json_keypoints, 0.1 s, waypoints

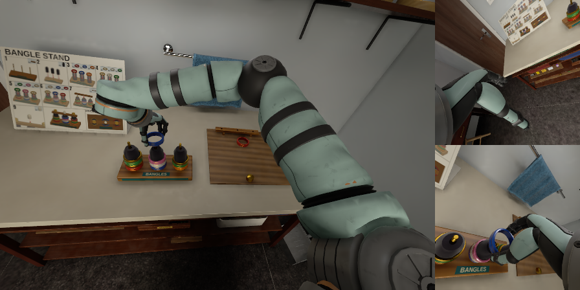R 612 -175 155, 0 0 -100, 50 -86 0, 52, tips 15 7 105, 17 71 105, 3 71 105. L 337 401 305, 0 0 -100, -100 0 0, 81, tips 13 10 103, 18 -89 104, 3 -90 105. Base. Head -37 31. Camera 189 -52 521, 55 -51 -66, -58 -80 14
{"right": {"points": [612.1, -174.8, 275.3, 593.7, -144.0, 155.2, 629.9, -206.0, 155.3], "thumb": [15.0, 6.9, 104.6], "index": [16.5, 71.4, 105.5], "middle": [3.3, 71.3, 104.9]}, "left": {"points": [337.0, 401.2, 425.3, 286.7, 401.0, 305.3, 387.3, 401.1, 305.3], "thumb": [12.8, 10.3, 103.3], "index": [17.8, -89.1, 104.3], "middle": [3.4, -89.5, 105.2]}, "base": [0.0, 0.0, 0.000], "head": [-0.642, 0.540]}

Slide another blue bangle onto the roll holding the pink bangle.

{"right": {"points": [611.7, -173.4, 274.4, 597.4, -148.8, 154.3, 626.6, -198.9, 154.5], "thumb": [14.9, 26.9, 102.6], "index": [16.1, 58.3, 104.5], "middle": [3.7, 65.9, 104.2]}, "left": {"points": [337.2, 400.9, 425.4, 286.7, 400.9, 305.5, 387.3, 401.0, 305.3]}, "base": [-0.5, 0.5, -0.001], "head": [-0.640, 0.541]}
